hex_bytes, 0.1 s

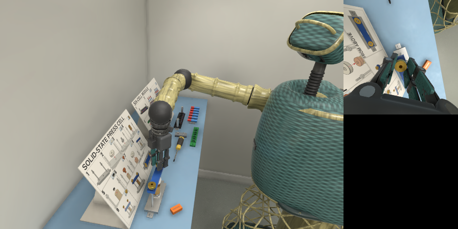R -31 592 690, -1 100 -1, 65 0 -76, 27. Base. Camera 737, 2 47 88, 100 -3 0

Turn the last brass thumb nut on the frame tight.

800800800807800A75CF9800800800
